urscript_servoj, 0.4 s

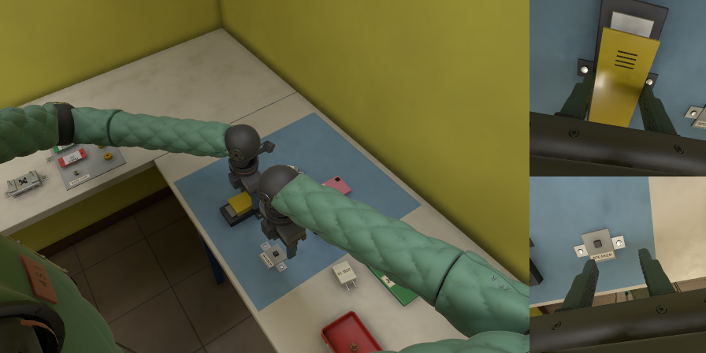R joints 74 39 -103 124 67 -79 103, 554 -72 102, 0 0 -100, -25 -97 1, 50. L joints 42 39 -66 112 53 -94 48, 633 121 40, 0 0 -100, -27 -96 0, 52. Torso joints 857. Camera 201 -411 922, 44 48 -76, 68 -73 -6
servoj([1.2970, 0.6833, -1.7924, 2.1563, 1.1607, -1.3748, 1.7901]) # right
rq_move(139) # right
servoj([0.7347, 0.6817, -1.1543, 1.9586, 0.9294, -1.6388, 0.8419]) # left
rq_move(135) # left
set_torso([0.857])

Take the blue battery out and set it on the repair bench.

servoj([0.7377, 0.6813, -1.1513, 1.9622, 0.9355, -1.6454, 0.8435]) # left
rq_move(158) # left
